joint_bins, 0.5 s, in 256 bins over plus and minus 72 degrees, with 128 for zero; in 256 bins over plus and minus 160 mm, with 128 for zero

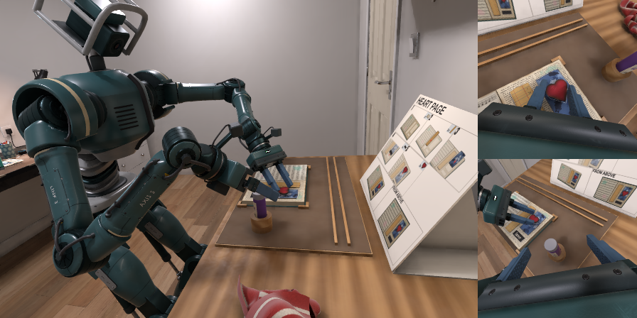R joints 24 26 -5 114 59 -88 157, 502 -172 132, 47 59 -66, 78 -63 0, 110. L joints 86 32 -108 101 -133 36 50, 538 17 50, 51 -47 -72, -68 -73 0, 40. Torso joints 352. Base. Camera 641 -740 399, -27 91 -32, 96 25 -11

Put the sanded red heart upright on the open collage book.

128 128 128 128 128 128 128 255 128 127 126 126 127 126 129 128 128 128 128 128
